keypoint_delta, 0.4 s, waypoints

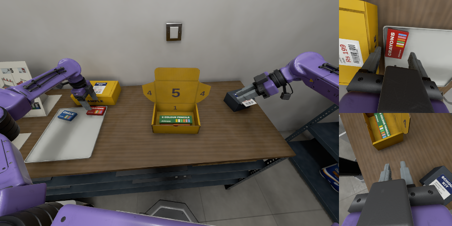R 318 379 424, -64 75 13, 20 0 98, 26. L -440 501 507, 0 100 0, -5 0 -100, 71. Base. Head 7 49. Camera 580, 0 76 65, 100 0 0

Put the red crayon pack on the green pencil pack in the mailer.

R500500500 L502548500499500501501500501 B500500500
